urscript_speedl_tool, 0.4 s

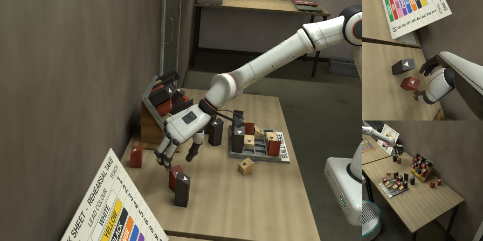R 31 699 1137, -14 97 22, -84 0 -55, 66, tips 21 23 176, 34 110 178, 9 110 177, -14 57 93, -30 56 84. Base. Camera 814, 3 44 90, 100 -6 0

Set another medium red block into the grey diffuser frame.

speedl(in_tool([0.007, 0.005, 0.030, 0.00, 0.00, 0.00]), a=5)
rq_move(150)
set_thumb([0.000, 0.012, 0.000])
set_index([0.002, -0.015, 0.000])
set_middle([0.000, -0.011, 0.003])
set_ring([0.000, 0.000, 0.000])
set_little([0.000, 0.000, 0.000])
set_base([0.000, 0.000, 0.000])
